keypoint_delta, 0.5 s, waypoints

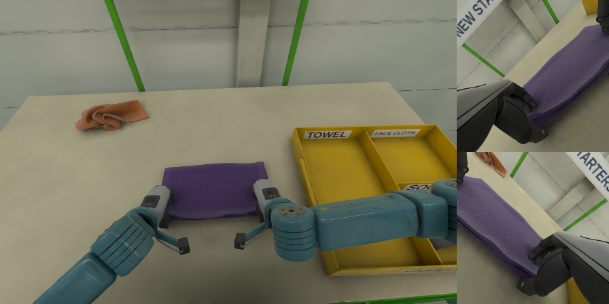R 81 536 243, 0 99 12, -7 -12 99, 42, tips 15 19 124, 21 76 125, 4 75 125. L -154 536 226, -1 99 12, 6 12 -99, 40, tips 15 -20 125, 21 -75 125, 4 -75 125. Base. Head -5 52. Camera 555, 0 79 62, 100 0 0

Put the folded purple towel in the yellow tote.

R500503503499499518501500492t500507500i500493500m500493500 L499504502498498531501501484t500493500i500508500m500507501 B500500500 E501500
